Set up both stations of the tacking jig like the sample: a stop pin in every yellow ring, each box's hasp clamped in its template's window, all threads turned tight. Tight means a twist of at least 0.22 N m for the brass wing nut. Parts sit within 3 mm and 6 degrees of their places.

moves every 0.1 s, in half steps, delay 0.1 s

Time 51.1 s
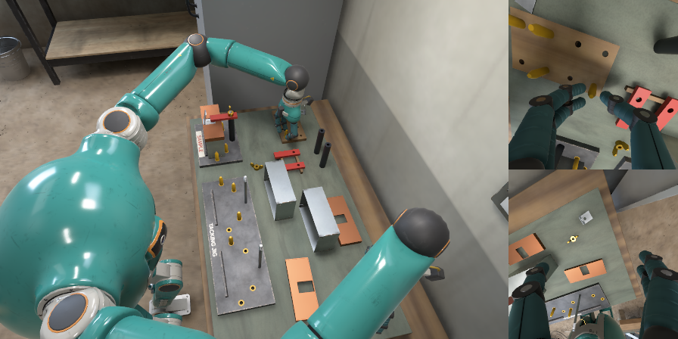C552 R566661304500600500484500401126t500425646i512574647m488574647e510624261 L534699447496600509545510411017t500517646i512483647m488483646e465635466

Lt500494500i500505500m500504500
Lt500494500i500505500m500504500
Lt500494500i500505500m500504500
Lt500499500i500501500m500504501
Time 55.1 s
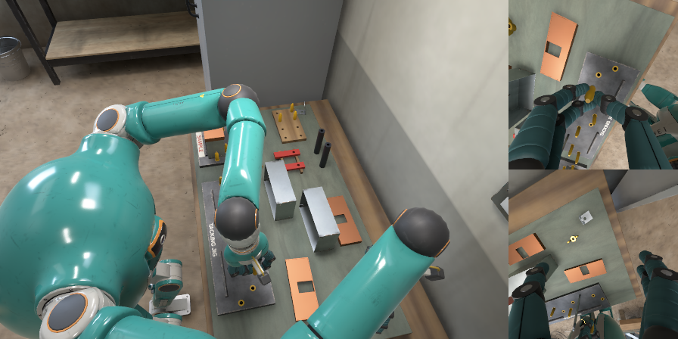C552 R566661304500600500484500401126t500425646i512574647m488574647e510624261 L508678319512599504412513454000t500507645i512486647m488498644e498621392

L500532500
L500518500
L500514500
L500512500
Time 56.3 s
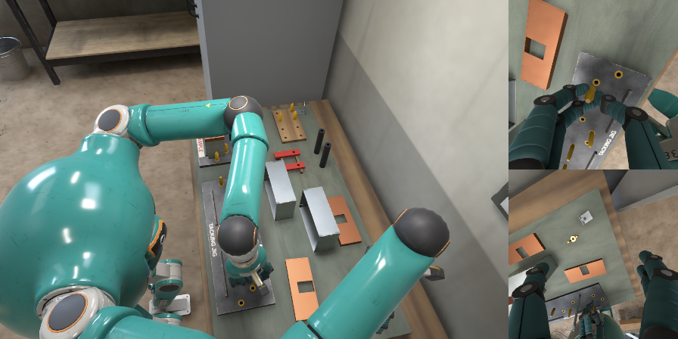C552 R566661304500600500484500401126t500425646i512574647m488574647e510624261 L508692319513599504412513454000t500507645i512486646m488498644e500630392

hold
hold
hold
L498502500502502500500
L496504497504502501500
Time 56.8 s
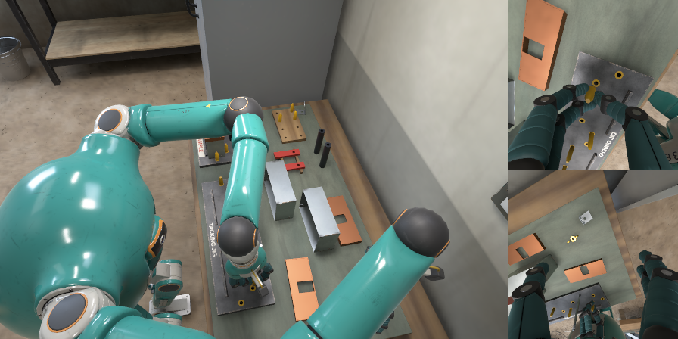C552 R566661304500600500484500401126t500425646i512574647m488574647e510624261 L507693319512599504412513455000t500507645i512486646m488498644e500630392

L494508497504500501500
L496510497e498494489
L498510500e499496496
L500510500
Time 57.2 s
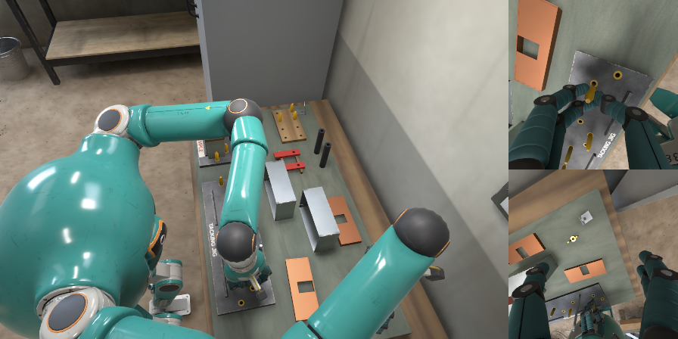C552 R566661304500600500484500401126t500425646i512574647m488574647e510624261 L507694319512599506412514455000t500507645i512486646m488498644e500630390

L502512502t500492497i500514494
L500510500
L500510500
L500512500
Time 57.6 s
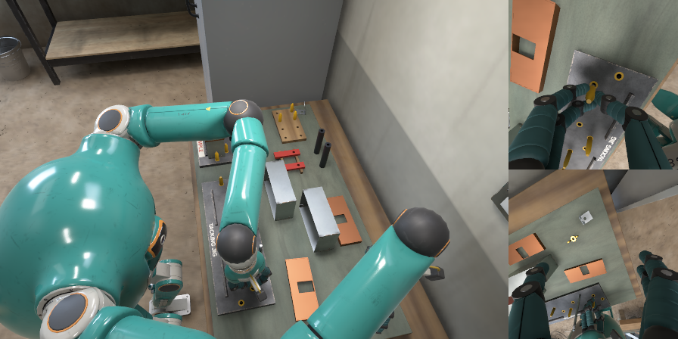C552 R566661304500600500484500401126t500425646i512574647m488574647e510624261 L507697319512599506412513455000t500508645i512487646m488498644e501631390

L500512500
L500510500
L500510500
L500512500
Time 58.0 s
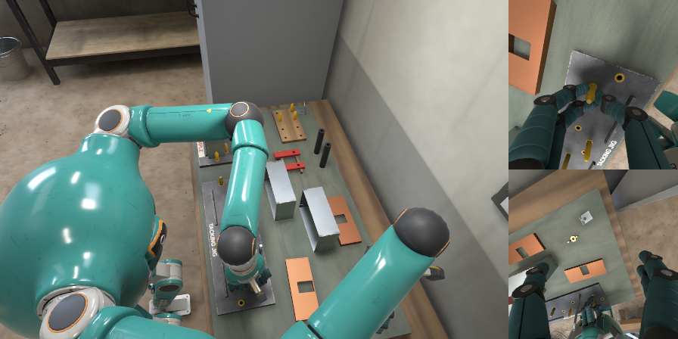C552 R566661304500600500484500401126t500425646i512574647m488574647e510624261 L507699319512599506412513455000t500508645i512487646m488498644e501632390

L500500500
L502494500
hold
hold
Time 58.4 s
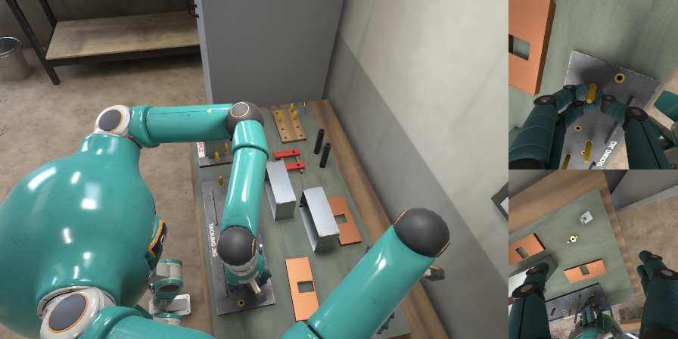C552 R566661304500600500484500401126t500425646i512574647m488574647e510624261 L507699319512599506412513455000t500508645i512487646m488498644e501632390

hold
hold
hold
L500504500
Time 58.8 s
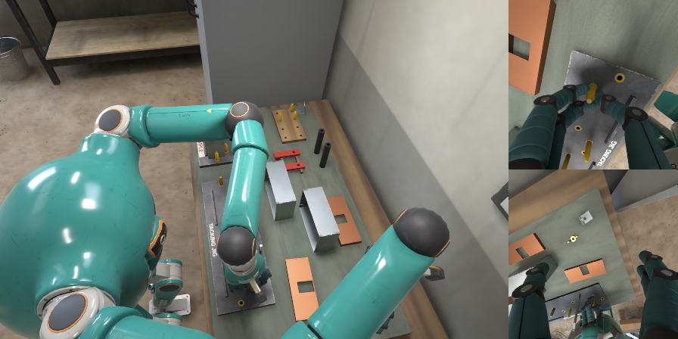C552 R566661304500600500484500401126t500425646i512574647m488574647e510624261 L507699319512599506412513455000t500508645i512487646m488498644e501632390

L500508500
L500512500
L500512500
hold
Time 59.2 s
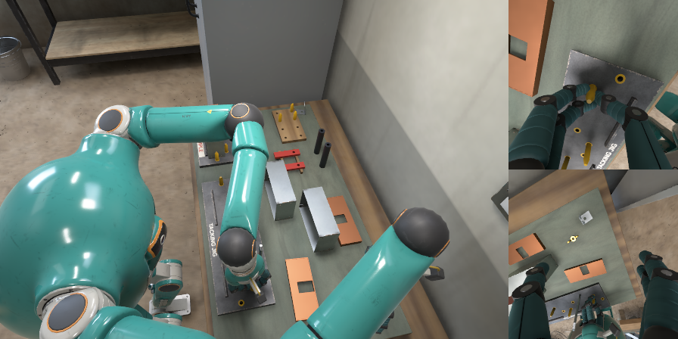C552 R566661304500600500484500401126t500425646i512574647m488574647e510624261 L507700319512599506412513455000t500508645i512487646m488498644e501633390

hold
hold
L502504500t500496499i500507498m500501500
Lt500501500i500501500m500501500
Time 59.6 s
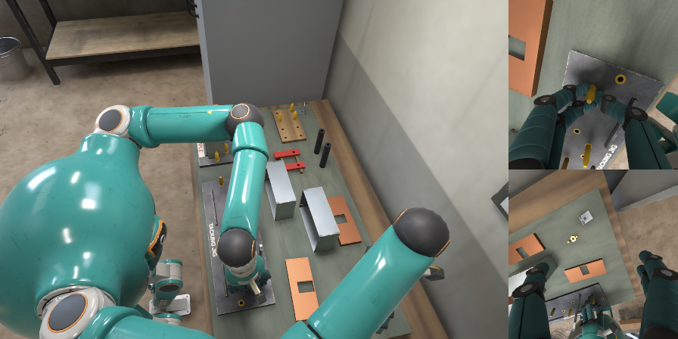C552 R566661304500600500484500401126t500425646i512574647m488574647e510624261 L507701319512599506412513455000t500508645i512487646m488498644e501633390

Lt500502500i500499500m500499500
L500500500t500503500i500497500m500497500
L500496500t500503500i500496500m500495500
L500490500t500509500i500493500m500490501
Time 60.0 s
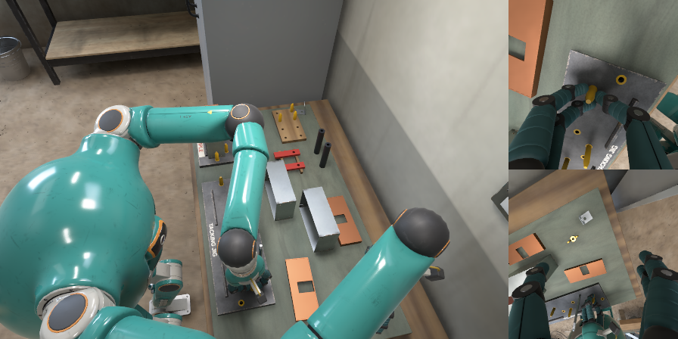C552 R566661304500600500484500401126t500425646i512574647m488574647e510624261 L507701319512599506412513455004t500511646i512484647m488496644e501633390

L500472500t500507500i500495500m500489502
L500450500t500504500i500499500
L500422500t500505500i500498500m500490502
L500402502i500499500
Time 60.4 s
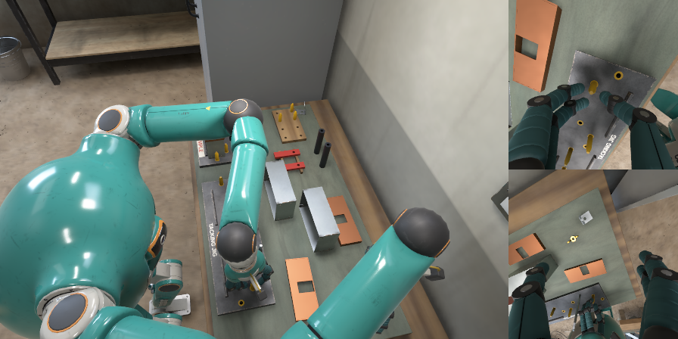C552 R566661304500600500484500401126t500425646i512574647m488574647e510624261 L507690319512599506412513455019t500519646i512480647m488485646e500628391

L499392504
L501392508
L505410519502498500500
L508430534502494500500
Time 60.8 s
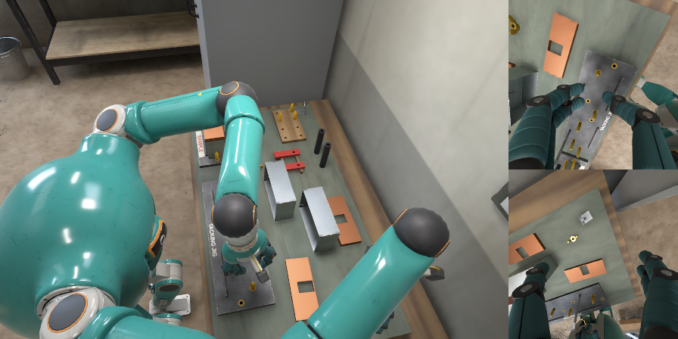C552 R566661304500600500484500401126t500425646i512574647m488574647e510624261 L507668321512599506412514454025t500522646i512479647m488480647e496617392

L514460561500492500500
L518484586500488500500e494488580
L521500605500486500500
L524506610500484500500
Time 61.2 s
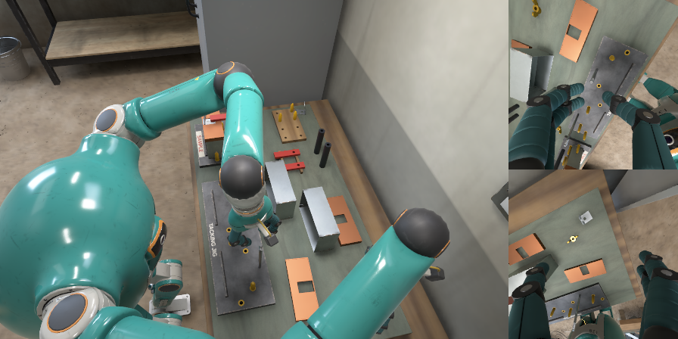C552 R566661304500600500484500401126t500425646i512574647m488574647e510624261 L510662335512599507416513448025t500522646i512479647m488480647e495614403

L525512612502484500500
L524514612502484500500
L524514612500484500500
L524514612500484500500e464514589
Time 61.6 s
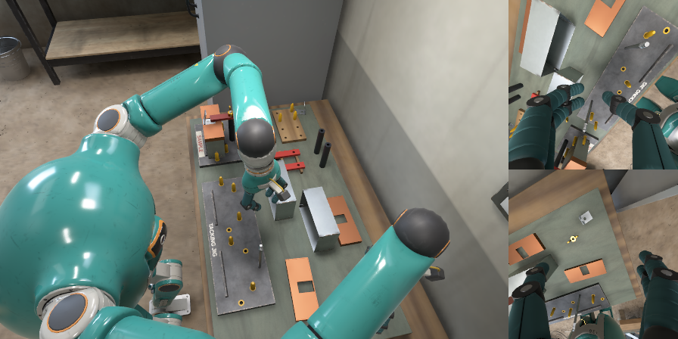C552 R566661304500600500484500401126t500425646i512574647m488574647e510624261 L515665359511599508422513438025t500522646i512479647m488480647e492618425

L524514610502484502500e459512584
L524516610502484502500
L522516609500486500500
L522518609500486500500
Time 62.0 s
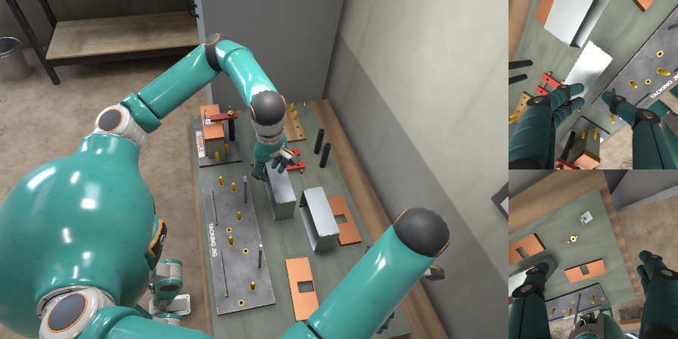C552 R566661304500600500484500401126t500425646i512574647m488574647e509624261 L521669387509599509431512429025t500522646i512479647m488480647e481623448

L524516610500484500500
L524516610502484500500
L524518610502484500500e449510548
L524520610500484500500
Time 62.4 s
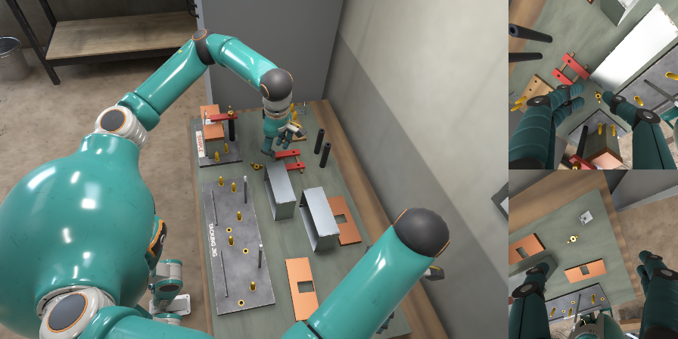C552 R566661304500600500484500401126t500425646i512574647m488574647e510624261 L525672411507599510440512421025t500522646i512479647m488480647e470626459

L524518610500484500500
L524520610500486500500
L524522610500486500500
L524522610500484500500
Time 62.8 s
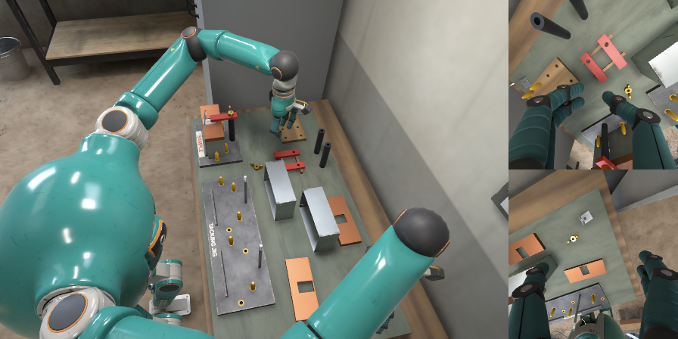C552 R566661304500600500484500401126t500425646i512574647m488574647e510624261 L530677435506599510449511415025t500522646i512479647m488480647e462630466

L524522610500484500500
L524524610500484500500e486508510
L524526608500484498500e495506505
L525526606500486498500e502510502
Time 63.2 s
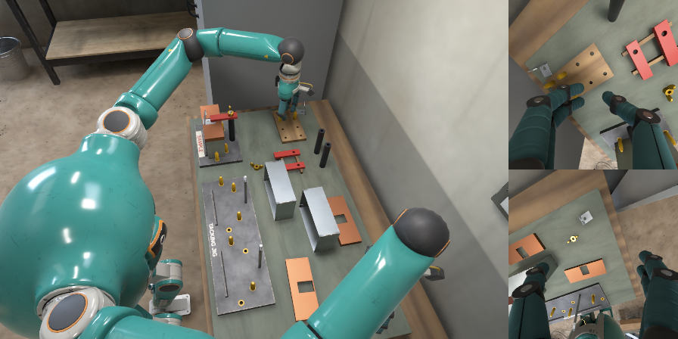C552 R566661304500600500484500401126t500425646i512574647m488574647e510624261 L535682459504599510460511409025t500522646i512479647m488480647e459632468

L523530603500486500500
L520530595500486500500
L516530572502490500500
L511524544502494498500
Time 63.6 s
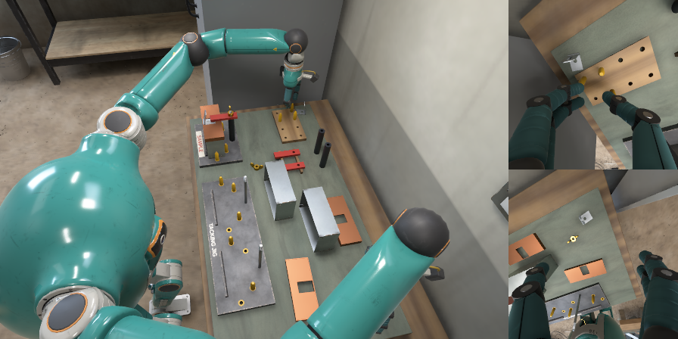C552 R566661304500600500484500401126t500425646i512574647m488574647e510624261 L539688479503599510468510406026t500522646i512479647m488480647e463635467

L505514519
hold
hold
hold
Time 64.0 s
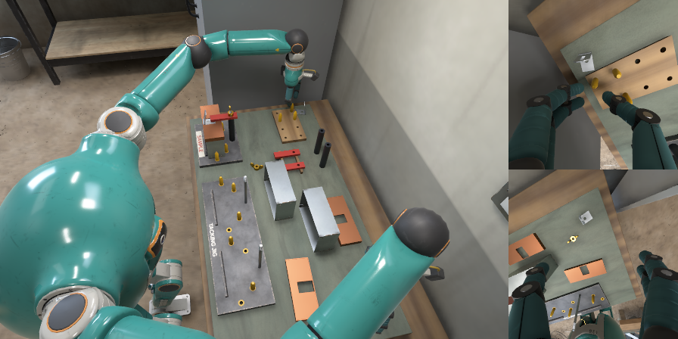C552 R566661304500600500484500401126t500425646i512574647m488574647e510624261 L540690482503599510469511405026t500522646i512479647m488480647e463636467

L500522500
L502542500t500495500i500504500m500504500
L502548500498500502500t500494500i500505500m500505500
L500538498t500494500i500505500m500505500
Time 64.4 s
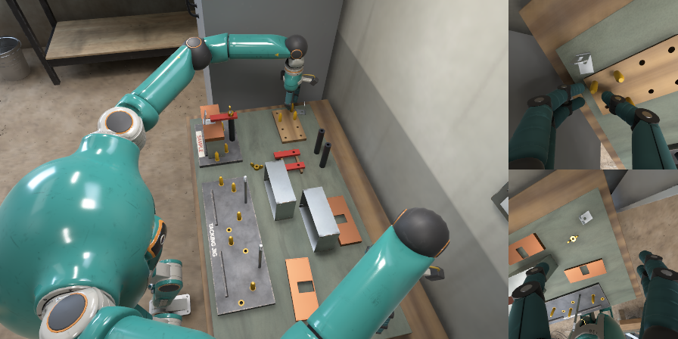C552 R566661304500600500484500401126t500425646i512574647m488574647e509624261 L540696482503599510469511406021t500519646i512480647m488481647e463638468

L500522500500500500500t500494500i500505500m500505500
L500508500t500494500i500505500m500505500
Lt500494500i500505500m500505500
Lt500494500i500505500m500506500
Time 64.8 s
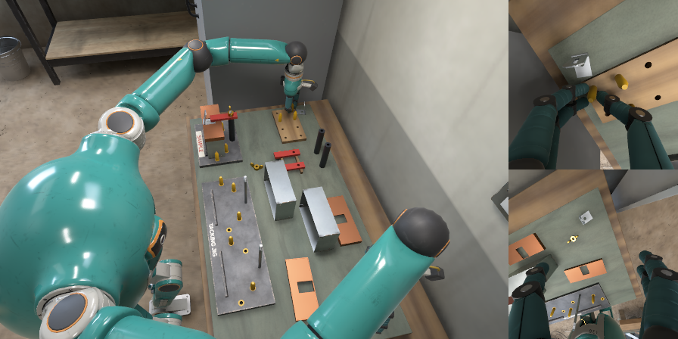C552 R566661304500600500484500401126t500425646i512574647m488574647e509624261 L540700482503599510469510405007t500511646i512487647m488488647e463640468

Lt500499500i500501500m500506500
Li500500499m500506499
Lt500495498i500504498m500502499
Lt500490496i500508498m500503498
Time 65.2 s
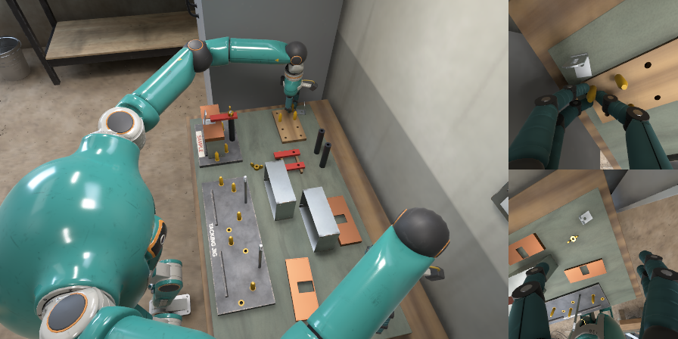C552 R566661304500600500484500401126t500425646i512574647m488574647e510624261 L540700482503599510469510405004t500511646i512486647m488494647e463640468

Lt500487494i500511496m500505497
L500496500t500488494i500512495m500506497
L500476500i500513495
L498456498t500490496
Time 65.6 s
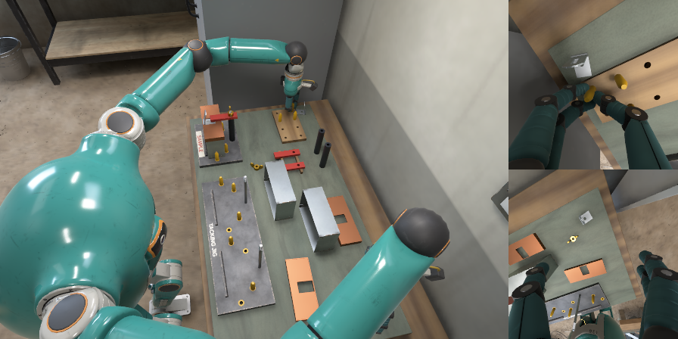C552 R566661304500600500484500401126t500425646i512574647m488574647e510624261 L540698481503599510469510405000t500507645i512486647m488498644e463639468

L493450485500508500500
L486452465500516500500
L474452439500526500500
L465448419500536500500
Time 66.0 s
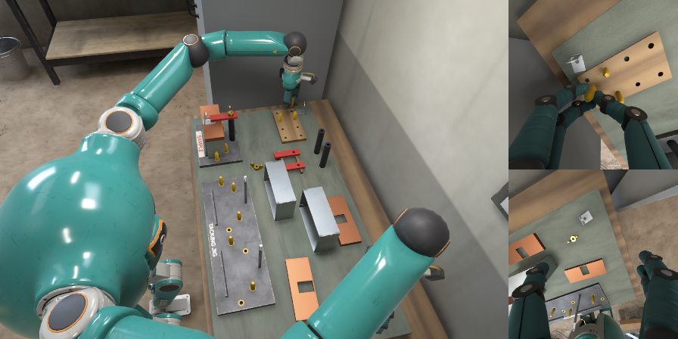C552 R566661304500600500484500401126t500425646i512574647m488574647e509624261 L538689476504599510462510408000t500507645i512486647m488498644e461636468

L461450406500540500500
L460454402500542500500e475476506
L458456400500544500500e484476501
L458458400500544500500e488482500
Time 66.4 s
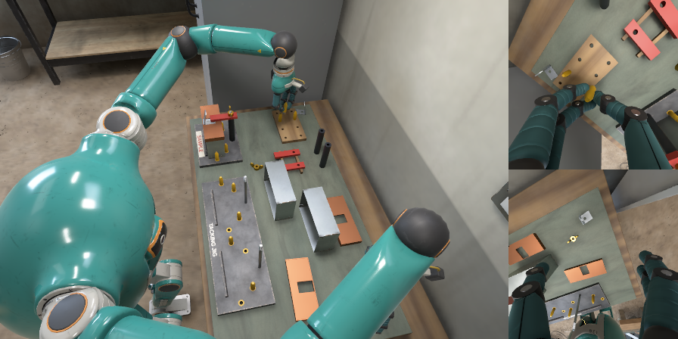C552 R566661304500600500484500401126t500425646i512574647m488574647e510624261 L529677453508599508433511427000t500507645i512486647m488498644e453630471

L458460400500544500500e499484496
L458464400500544502500e505484493
L459466398500546502500e512484490
L459468398500546502500
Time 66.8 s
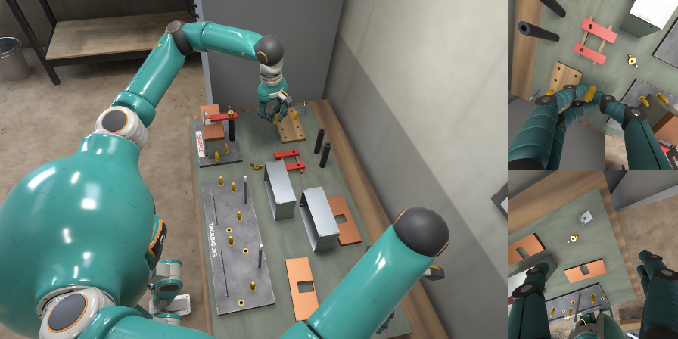C552 R566661304500600500484500401126t500425646i512574647m488574647e510624261 L520669431510599506412511453000t500507645i512486647m488498644e454626470

L457470395498546500500
L457472395498546500500
L459476398500544500500
L459480396500546502500e542478467
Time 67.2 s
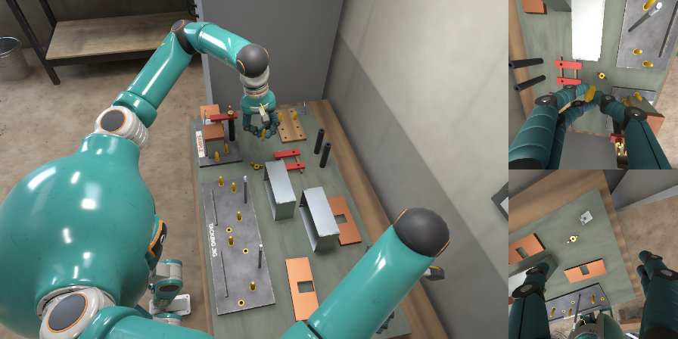C552 R566661304500600500484499401126t500425646i512574647m488574647e510624261 L512663410512599502402512482000t500507645i512486647m488498644e458624467

L457486393500546502500i500514495
L457492393498546500500
L457504393498546500500
L459516398498546502500
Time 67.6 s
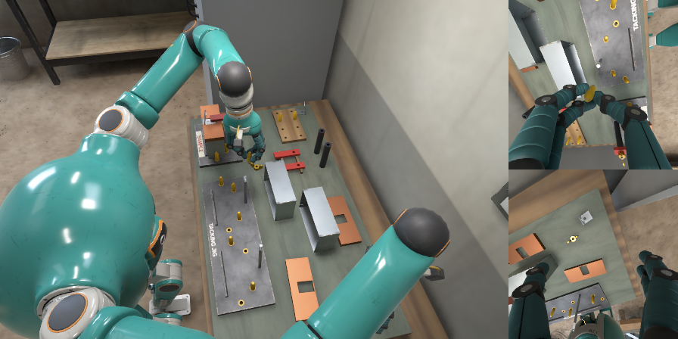C552 R566661304500600500484499401126t500425646i512574647m488574647e510624261 L503661387512599498402512516000t500507645i512486647m488498644e469620458

L460534400500544502500e556496443
L465554411500540500500
L472578426498532500500
L479594446498522502500
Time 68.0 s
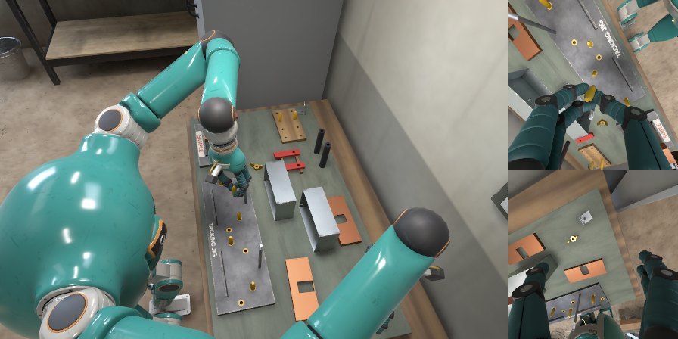C552 R566661304500600500484500401126t500425646i512574647m488574647e510624261 L494673364510599495413511548000t500507645i512486647m488498644e485622442

L487592467498514502500
L494576485498508500500
L497552495e509524497
L498530498
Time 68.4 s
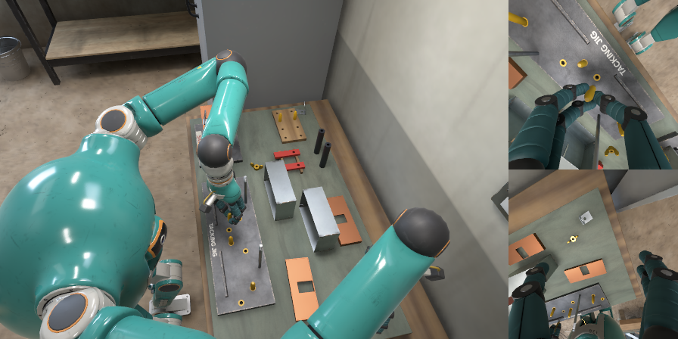C552 R566661304500600500484500401126t500425646i512574647m488574647e510624261 L492689360509599494417511554000t500507645i512486647m488498644e490630439

L500516500
L500512500
L500508500
Lt500491496i500515494
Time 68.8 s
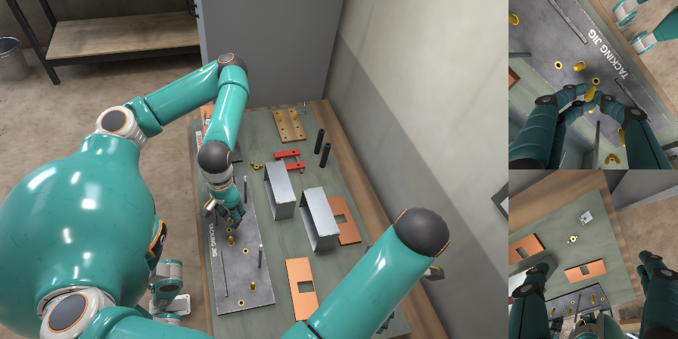C552 R566661304500600500484500401126t500425646i512574647m488574647e510624261 L492692359509599494417511554000t500507645i512486647m488498644e490632438

hold
hold
L500502502498500500500
L500506502496500497500
L498508502496500497500
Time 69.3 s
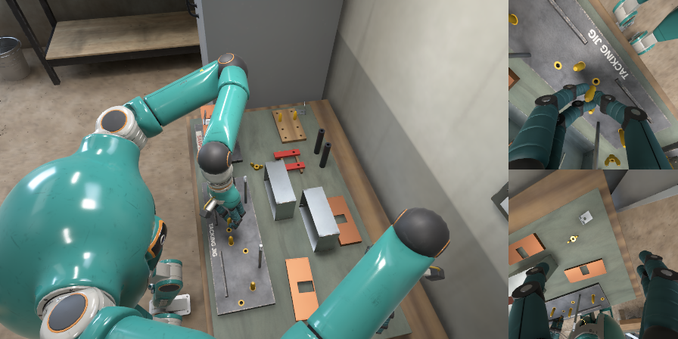C552 R566661304500600500484500401126t500425646i512574647m488574647e510624261 L492693360510599493417512554000t500507645i512486647m488498644e490633439

L496510499496500497500
L496512499496500497500
L498510502496500497500
L498506502
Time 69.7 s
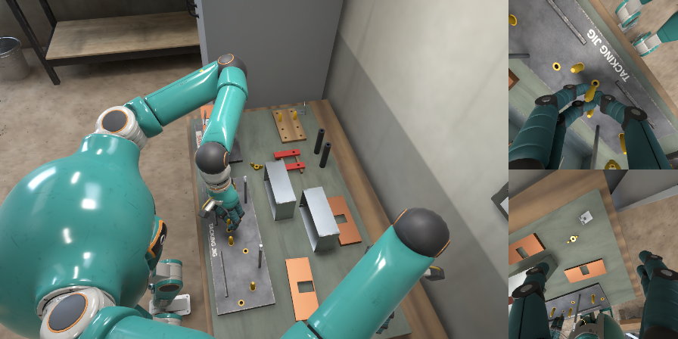C552 R566661304500600500484500401126t500425646i512574647m488574647e510624261 L491695360512599490417515554000t500507645i512486647m488498644e490635441

L498506500498500498500
L500508500
L500510500
L500512500
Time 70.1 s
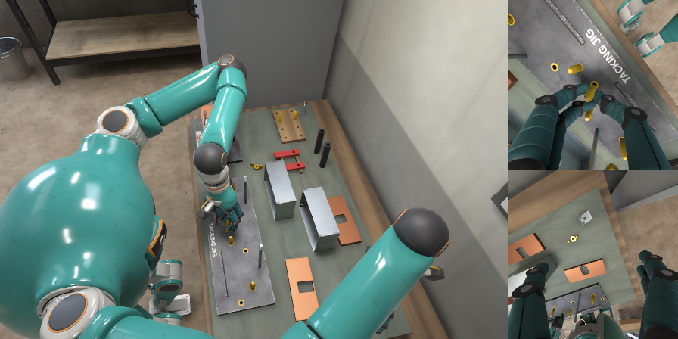C552 R566661304500600500484500401126t500425646i512574647m488574647e510624261 L491696360513599489417517554000t500507645i512486647m488498644e490635441

L500512500
L500510500
L500510500
L500512500
